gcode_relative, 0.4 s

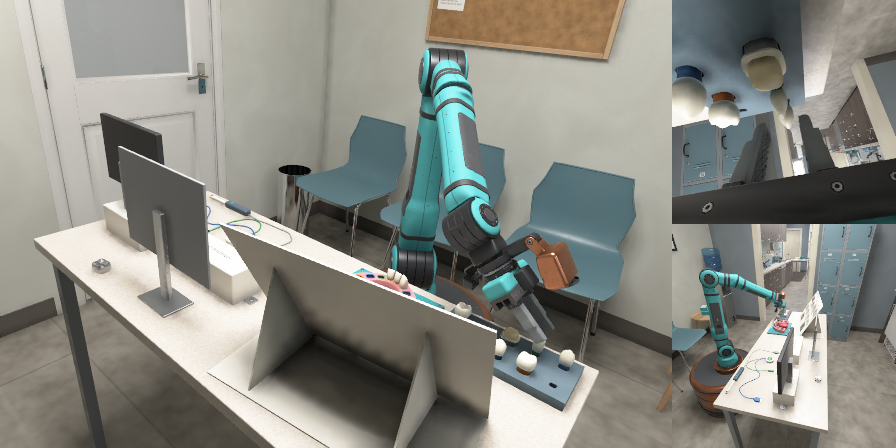R 547 400 71, 15 74 -66, -98 20 0, 31. Base. Camera 1334 379 569, -80 -42 -42, -49 87 7

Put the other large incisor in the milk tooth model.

G91 G1 X-0.4 Y-0.3 Z-18.5
